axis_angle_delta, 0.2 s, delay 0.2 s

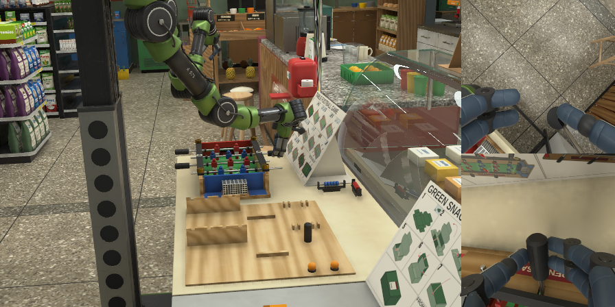R 511 200 873, -23 26 -94, 0 -96 -27, 17, tips 0 -17 145, 12 17 147, -12 17 146. L 266 706 1169, -22 26 -94, 76 65 0, 36, tips 0 27 129, 12 -26 130, -12 -26 131. Base. Camera 190 -1918 1559, 6 95 -31, 100 -8 -4

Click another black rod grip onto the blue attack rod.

right position: 0.0 0.0 0.0; gripper: 2.6; thumb: 0.0 -0.5 0.0; index: 0.0 0.5 0.0; middle: 0.0 0.5 0.0
left position: 0.0 0.0 0.0; gripper: 3.6; thumb: 0.0 0.0 0.0; index: 0.0 0.0 0.0; middle: 0.0 0.0 -0.1
base: 0.0 0.0 0.0
